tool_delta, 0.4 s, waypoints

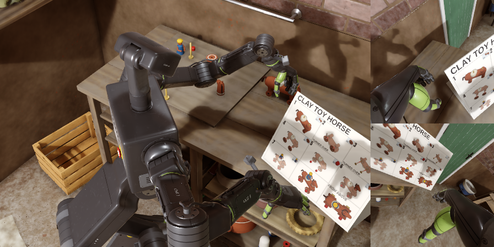R 260 1163 810, 0 100 0, 95 0 30, 96, tips 15 -12 123, 21 106 124, 4 106 125, -13 107 122, -28 104 102. L 339 1134 1316, -4 96 -29, -89 -17 -43, 48, tips 15 -16 124, 21 -78 126, 4 -80 125, -12 -79 122, -27 -84 109. Base. Camera 1359, -2 70 72, 100 3 0

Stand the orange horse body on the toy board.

R500500500 L519491464483531479497t500499500i500502500m500503500r500501500l500505500 B500500500
